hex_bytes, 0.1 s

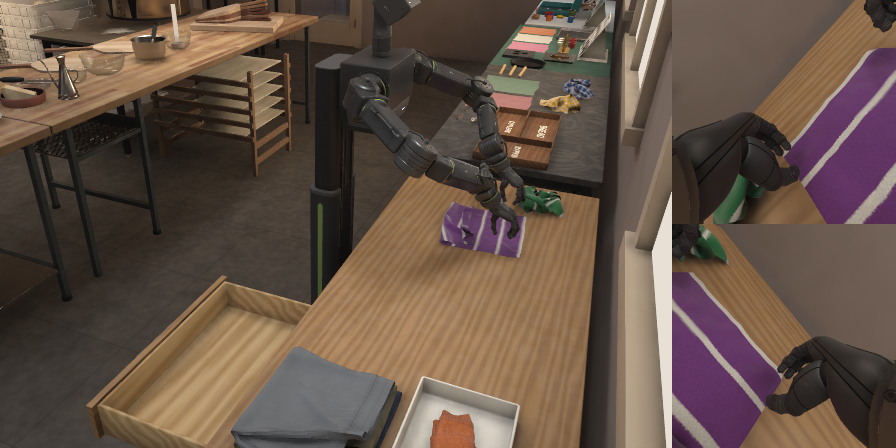R 541 945 1623, 0 100 0, 99 0 -16, 30, tips 13 18 105, 18 61 105, 4 61 105, -11 62 102, -23 63 91. L 621 947 1849, -1 100 0, -86 -1 51, 22, tips 13 -24 103, 17 -59 105, 3 -60 105, -10 -62 102, -23 -64 92. Base. Camera 1836, 1 49 87, 100 -1 0

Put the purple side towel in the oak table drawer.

7FA81D80780080180D9FB8008008008008008008008008008008008008008008007FE7E280A7FD8017F49F4800800800800800800800800800800800800800800800800800800
